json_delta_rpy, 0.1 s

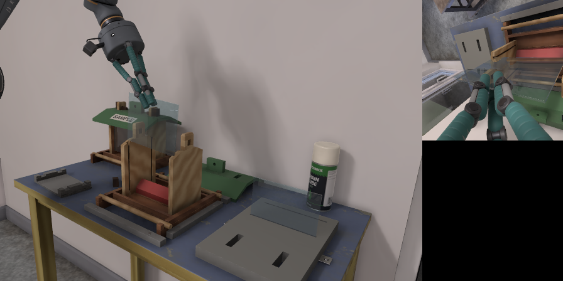R 569 43 272, 23 -53 -82, -75 44 -50, 8. Base. Camera 295 -697 385, 51 82 -26, 86 -51 5

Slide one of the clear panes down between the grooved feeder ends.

{"arm": {"position": {"x": -0.7, "y": 0.5, "z": -1.2}, "rotation": {"roll": -0.4, "pitch": 0.0, "yaw": 0.0}, "grip": 0.00}}
